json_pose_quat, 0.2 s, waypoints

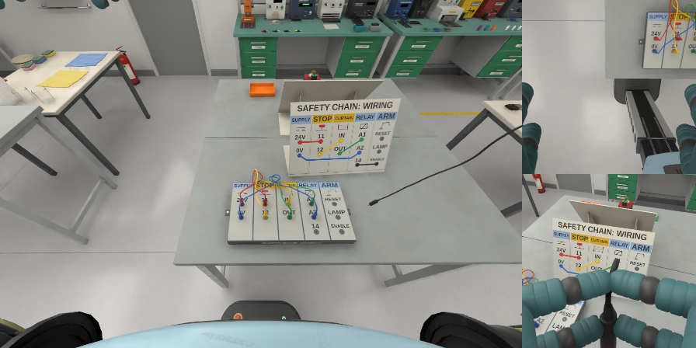R 372 -496 1363, 86 29 -42, 31 -95 -1, 0, tips 19 -5 109, 19 7 109, -19 11 108, -19 -12 107. L 467 265 1470, 0 0 -100, 0 -100 0, 112, tips 19 66 131, 19 -66 131, -19 -66 131, -19 66 131. Base. Head 0 53. Camera 126 -6 1526, 61 0 -80, 0 -100 0
{"right": {"position": [0.372, -0.496, 1.363], "rotation": [0.088, -0.833, -0.133, -0.530], "gripper": 0.000, "thumb": [0.019, -0.005, 0.109], "index": [0.019, 0.007, 0.109], "middle": [-0.019, 0.011, 0.108], "ring": [-0.019, -0.012, 0.107]}, "left": {"position": [0.467, 0.265, 1.470], "rotation": [0.002, -1.000, 0.000, 0.000], "gripper": 0.112, "thumb": [0.019, 0.066, 0.131], "index": [0.019, -0.066, 0.131], "middle": [-0.019, -0.066, 0.131], "ring": [-0.019, 0.066, 0.131]}, "base": [0.000, 0.000, 0.000], "head": [0.001, 0.919]}

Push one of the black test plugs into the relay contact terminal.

{"right": {"position": [0.373, -0.493, 1.364], "rotation": [0.087, -0.833, -0.134, -0.529], "gripper": 0.001, "thumb": [0.019, 0.002, 0.104], "index": [0.019, -0.004, 0.101], "middle": [-0.019, 0.002, 0.102], "ring": [-0.019, -0.004, 0.102]}, "left": {"position": [0.468, 0.268, 1.469], "rotation": [0.000, -1.000, 0.000, 0.001]}, "base": [-0.005, -0.037, 0.000]}
